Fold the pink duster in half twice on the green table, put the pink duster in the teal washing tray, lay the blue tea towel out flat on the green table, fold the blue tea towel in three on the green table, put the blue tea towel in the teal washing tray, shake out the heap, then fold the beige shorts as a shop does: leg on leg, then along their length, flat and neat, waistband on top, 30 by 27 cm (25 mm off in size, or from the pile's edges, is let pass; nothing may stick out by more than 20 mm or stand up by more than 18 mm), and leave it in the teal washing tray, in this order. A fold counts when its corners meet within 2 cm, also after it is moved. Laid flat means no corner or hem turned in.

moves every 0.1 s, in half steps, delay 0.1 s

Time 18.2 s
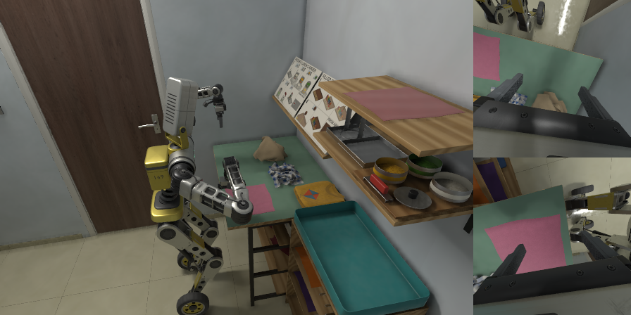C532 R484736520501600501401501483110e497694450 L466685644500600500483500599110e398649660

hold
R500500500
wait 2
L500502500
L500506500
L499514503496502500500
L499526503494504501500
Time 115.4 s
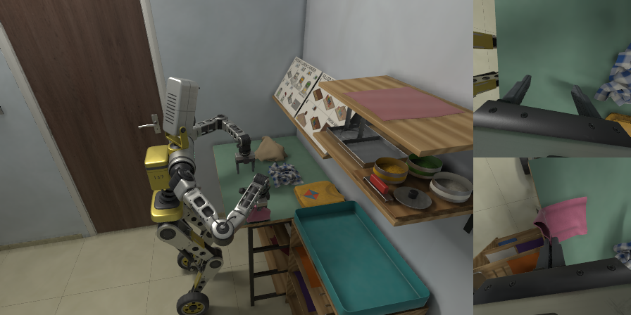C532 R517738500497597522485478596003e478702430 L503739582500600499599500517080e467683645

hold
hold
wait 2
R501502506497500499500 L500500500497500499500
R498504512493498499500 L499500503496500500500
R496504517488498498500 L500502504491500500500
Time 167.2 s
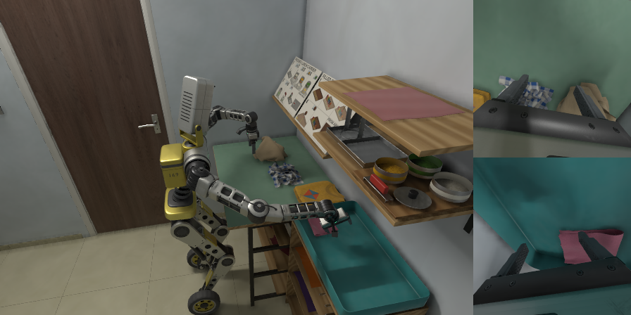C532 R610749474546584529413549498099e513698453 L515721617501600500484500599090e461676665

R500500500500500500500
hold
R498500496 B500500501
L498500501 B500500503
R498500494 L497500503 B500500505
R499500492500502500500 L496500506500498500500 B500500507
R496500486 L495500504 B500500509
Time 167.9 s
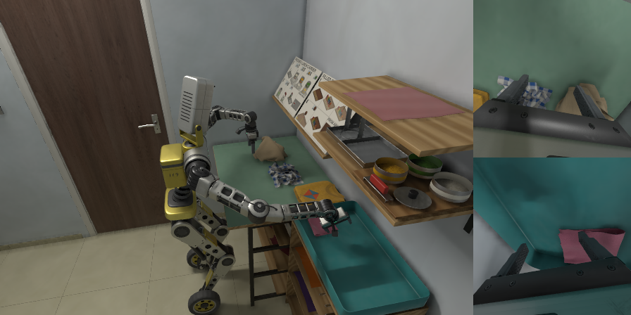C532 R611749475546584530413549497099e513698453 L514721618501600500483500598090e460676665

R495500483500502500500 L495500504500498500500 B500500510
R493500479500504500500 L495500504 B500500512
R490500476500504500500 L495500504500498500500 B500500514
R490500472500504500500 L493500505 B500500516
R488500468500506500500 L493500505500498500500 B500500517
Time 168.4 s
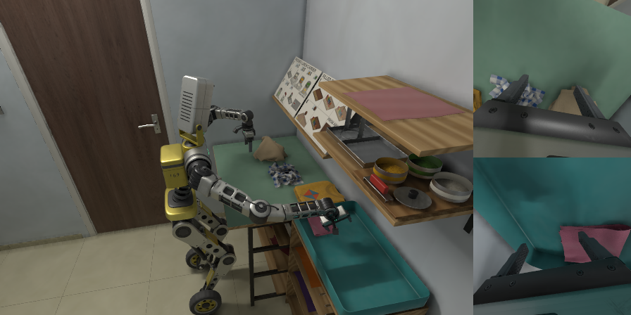C532 R612749478546584530413549496099e515699453 L509721623501600500476500597090e453676667

R488500462500506500500 L496500506 B500500519
R486498458500506500500 L497500503 B500500520
R485500456500508500500 L497500503500498500500 B500500521
R483500451500508500500e480490463 B500500521
R482500449500508500500 L498500501 B500500522
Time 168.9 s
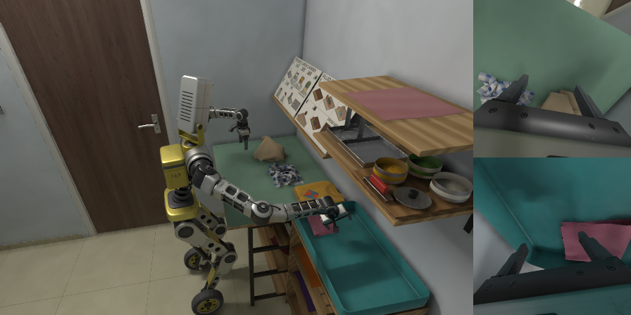C532 R613749481545584531413549495099e517699452 L501721630501600500468500595090e442676669

R481500447500508500500 L496500502 B500500523
R481500447500508500500 B500500524
R482500444500508500500 L498500501 B500500524
R482500443500508500500 L498500501 B500500524
R481502441500510500500 B500500523
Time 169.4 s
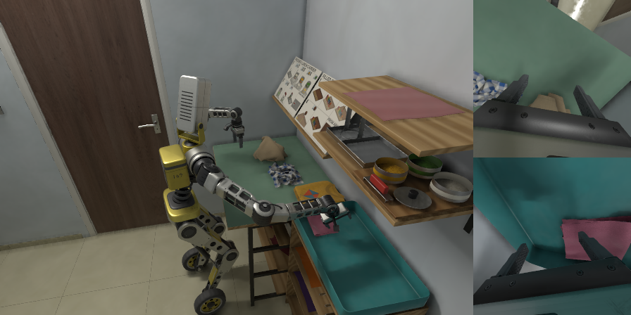C532 R613749482545584531413549494099e518697449 L492721637501600500459500591090e429676670

R481500441500510500500 B500500523
R481500441500508500500 B500500523
R480500443500508500500 L502500499 B500500523
R481500445500508500500 B500500522
R482500444500508500500 L502500499 B500500520
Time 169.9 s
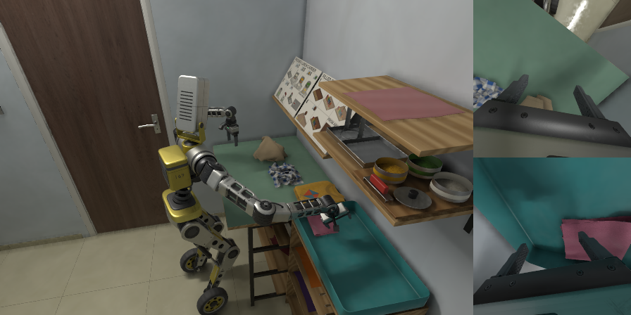C532 R613749483545584531413549494099e519694447 L483721642501600500451500587090e418676669

R482500444501510502500 L504500498 B500500519
R484500448500508500500 L504500498 B500500518
R484500453500508500500 L504500498 B500500517
R485500456500506500500 L504500498500502500500 B500500516
R486500458500506500500 L506500498 B500500514
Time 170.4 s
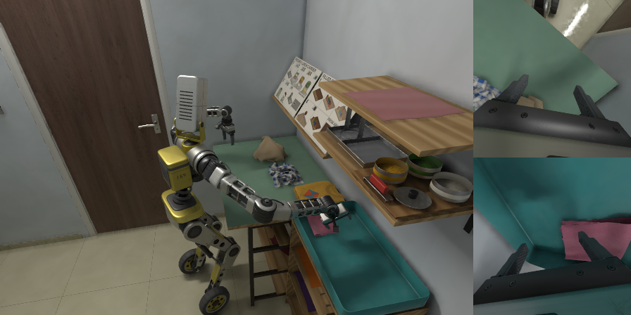C532 R613749481545584531413549495099e519690446 L477721645501600500446500584090e409676668

R487500460500506500500 L506500498 B500500512
R489500464500506500500 L506500498500502500500 B500500510
R489502470500504500500 L506500498 B500500509
R491502474500504500500 L506500498 B500500507
R493500479 L506500498500502500500 B500500505
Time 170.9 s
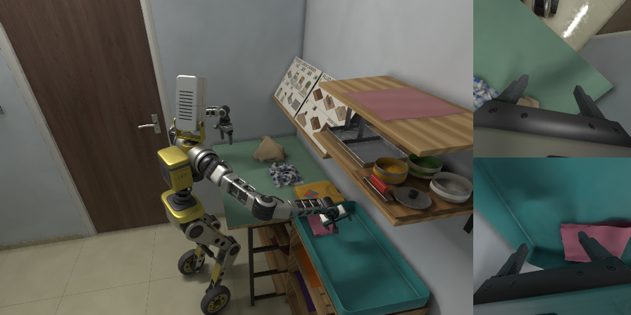C532 R612749479546583531413549496099e519686445 L474721647501600500443500582090e405676667

R495500483501504502500 L507500497
R495500485 L507500497500502500500
R497500488500502500500 L507500497
R497500493 L506500498
R498500496
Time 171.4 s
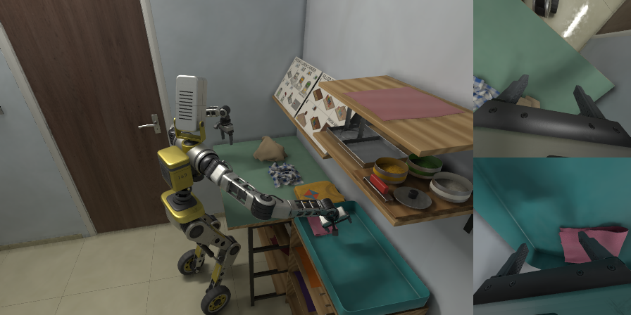C532 R611749476546584530413549498099e518684444 L475721646501600500444500583090e406676667

hold
hold
hold
R501500502496494502500
R502502504494488501500
R502502506489484500500
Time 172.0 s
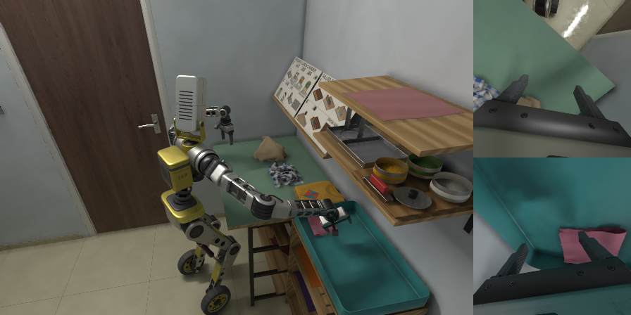C532 R611749476545584530413548495099e518684444 L475721646501600500444500583090e406676667

R503502507487480501500
R504502509486478502500
R504504509486476502500
R504502509486474502500
R503502507484476503500
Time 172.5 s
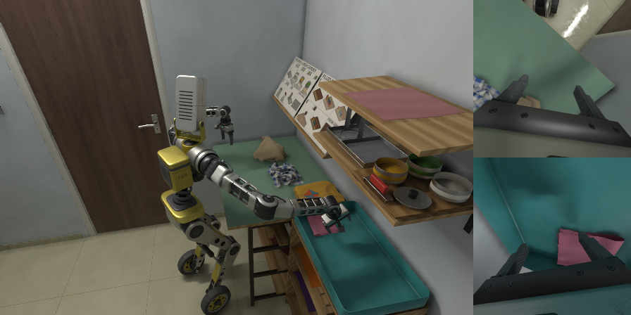C532 R612749478538588528415546473099e521687448 L475721646501600500444500583090e406676667

R504502509484476503500
R504502509486474502500
R506502508485474500500
R506502508485476500500
R504504509484476503500
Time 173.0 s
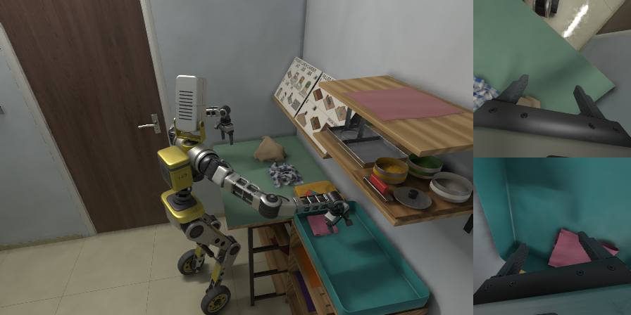C532 R613750480531592523424538447099e526691453 L475721646501600500444500583090e406676667

R503504507484476503500
R503502507486474502500
R505502507486474502500
R505502507484476503500
R506502508483476501500
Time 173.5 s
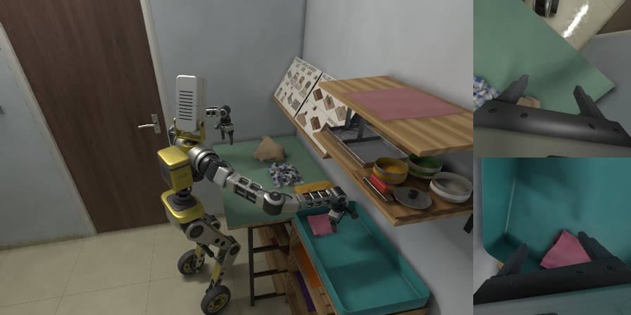C532 R614751482524596516439527426099e530693460 L475721646501600500444500583090e406676667

R506502508485474500500
R505502507486476502500
R503500507486478502500
R502500506487480501500
R504502505492486501500
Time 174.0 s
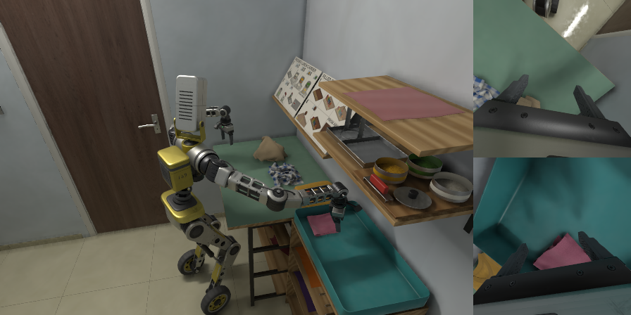C532 R615751485520598506458514410099e534693466 L475721646501600500444500583090e406676667

R503502503494490501500
hold
hold
R500500500500500500500
hold
R500500500500500500497
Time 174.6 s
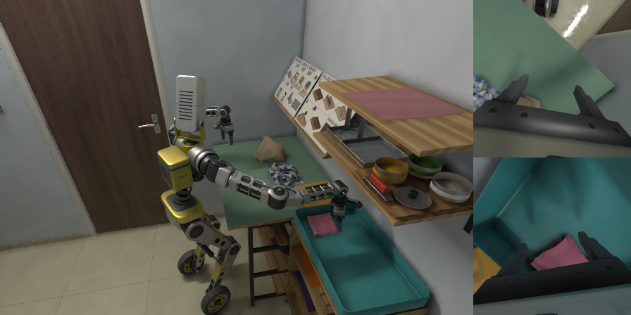C532 R616751485519598503466510407099e535693468 L475721646501600500444500583090e406676667

R497496499501506502497
R494492501502514504494
R490488502502522504500
R486486502502526506494
R479486502504530505500
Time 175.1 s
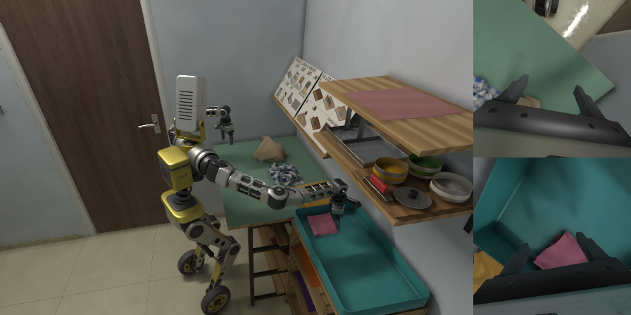C532 R614749485517599502454510412086e535693468 L475721646501600500444501583090e406676667

R475488507504532505494
R471490508503532507500
R470492511503532507494
R469494509503532507500
R465494511505532507493
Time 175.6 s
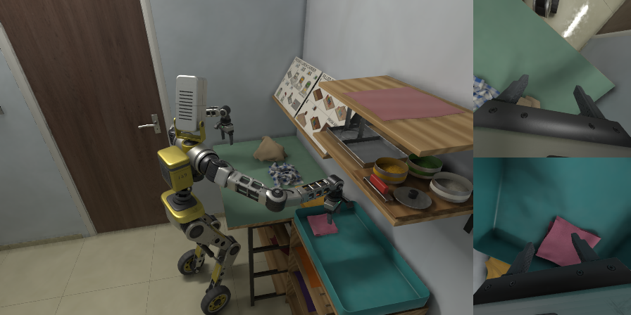C532 R607746488512599501429509430074e533692463 L475721646501600500444501583090e406676667

R464496511505532507500e488488477
R459500511503532507494
R453502516501530506500
R448504520501530506494
R445504519501528506500
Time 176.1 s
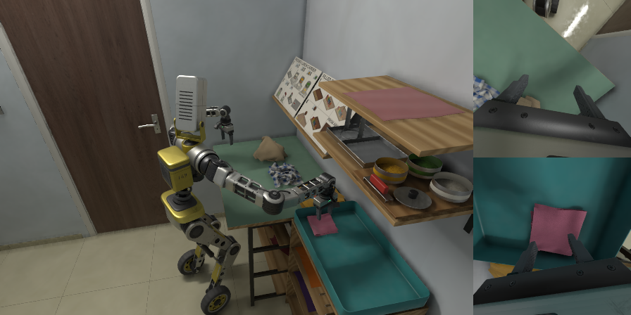C532 R595746491507600500412506454055e529690457 L475721646501600500444501583090e406677667

R445504519501528508494
R452508519501530508500
R463512516501530506497
R478522510500522504500
R490532507499512503500
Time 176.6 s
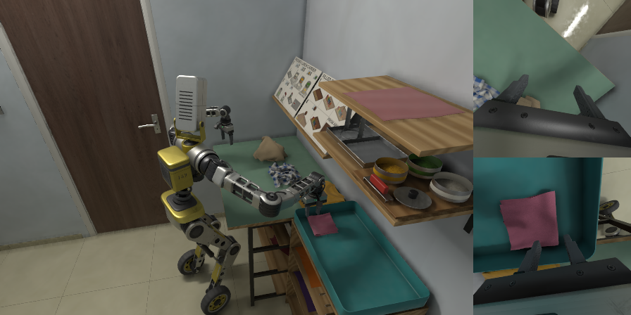C532 R583748496501600500402501479046e525688452 L475721646501600500444501583090e406677667

R495534504501506502500
R498526501
R500514500
R502504499500500500500
hold
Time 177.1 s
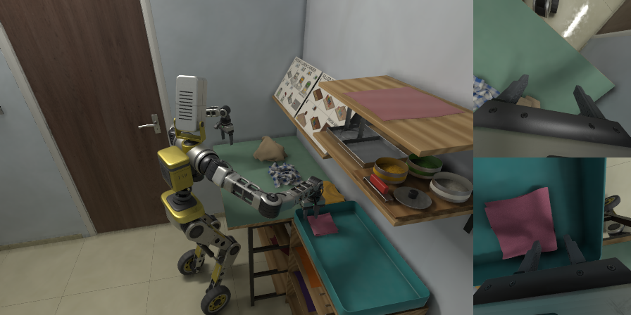C532 R582755497500600500401500483046e526690453 L475721646501600500444500583090e406677667

R500498500
hold
R501504502
R503510501500500500497
R502514499
R502518499
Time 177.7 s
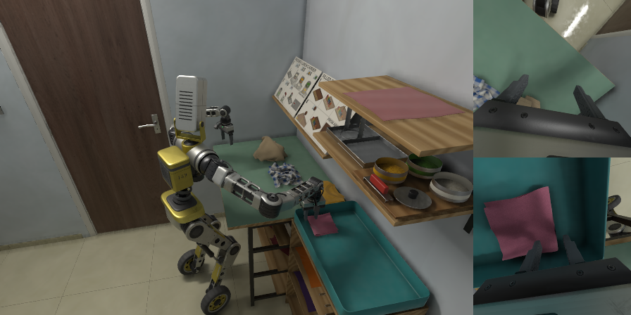C532 R583756497500600500401500484043e526690453 L475721646501600500444501583090e406677667

R503520501
R503520501
R503514501
R502510499
hold
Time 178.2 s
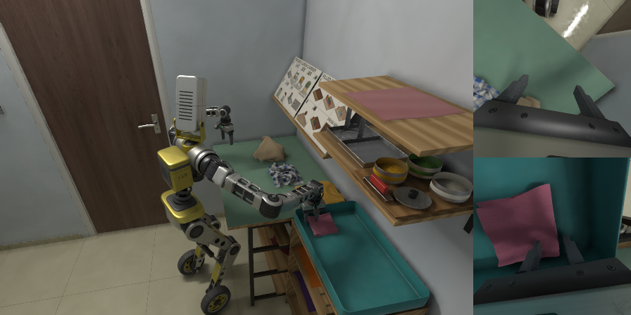C532 R583760497500600500401500484043e526692454 L475721646501600500444500583090e406677667

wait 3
R500500500
R500502500
hold
hold
R500502500
R501502502500500500493
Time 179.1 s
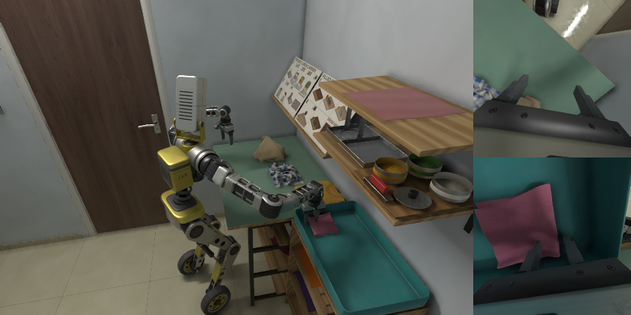C532 R583761497500600500401500484043e526692454 L475721646501600500444501583090e406677667

R504502500
R507500501500500500489
R507500501
R505502502500500500493
R505504502
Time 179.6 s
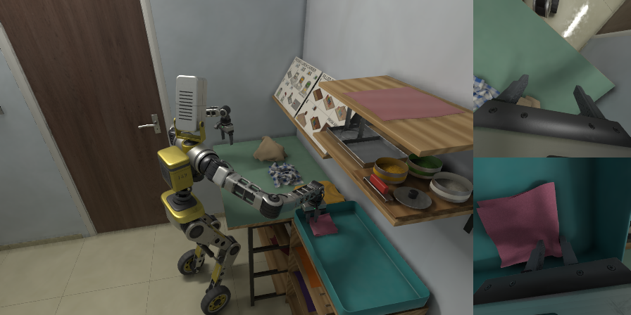C532 R584762497500600500401500483030e527693455 L475721646501600500444501583090e406677667

R506504499500500500494
R506504499
R505504502500500500494
R505504502
R507504501500500500495
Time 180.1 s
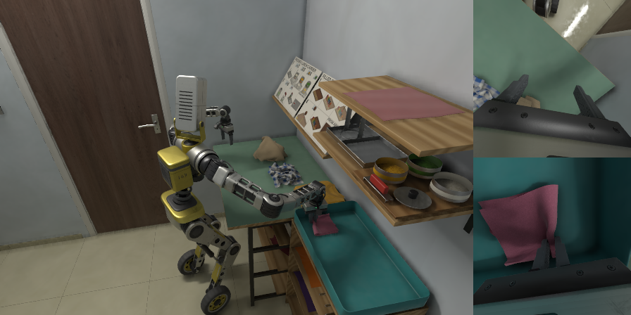C532 R586762497500600500401500484013e528694457 L475721646501600500444501583090e406677667

R506504499
R506506499498500501495
R506506499498500501495
R504504500
hold
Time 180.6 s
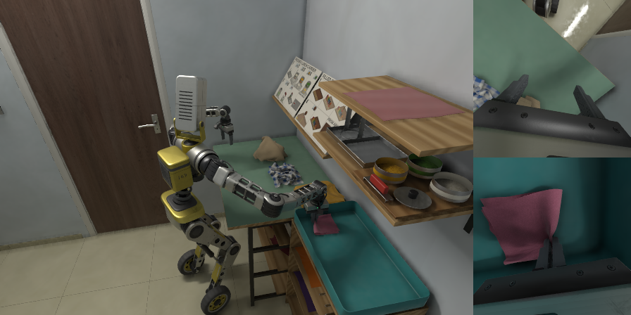C532 R588762498500600500401500484004e529694458 L475721646501600500444501583090e406677667

hold
R500504500500500500490
hold
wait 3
R500496500
R501486497
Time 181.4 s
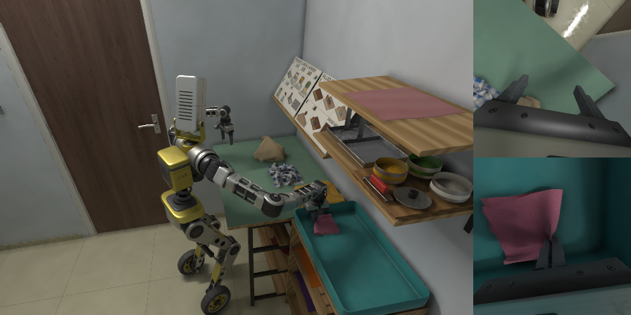C532 R588762498500600500401500484004e529695458 L475721646501600500444501583090e406677667

R505474496
R507464495
R508460494
R509462492
R509462492
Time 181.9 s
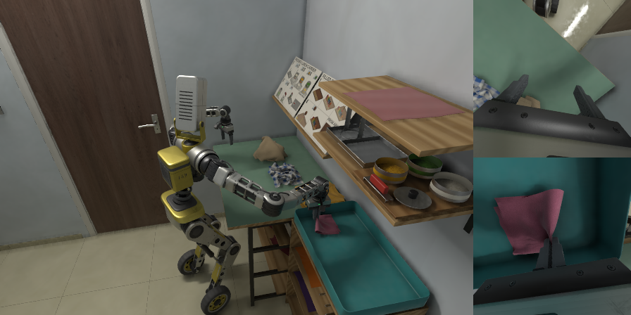C532 R589754497500600500401500484004e529693458 L475721646501600500444500583090e406677667

R509464492
R508472494
R507482495
hold
hold
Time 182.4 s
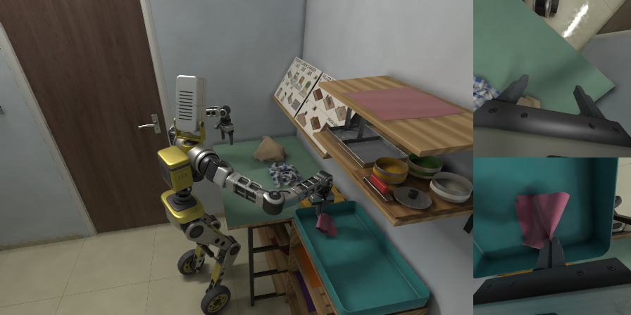C532 R592746495500600500401500484004e529691458 L475721646501600500444500583090e406677667

R500500500
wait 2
R504486498 L504500489500506500500
R509470496 L508502479500514500500
R512458493 L511502471500522500500
R513450490 L515502465500526500500
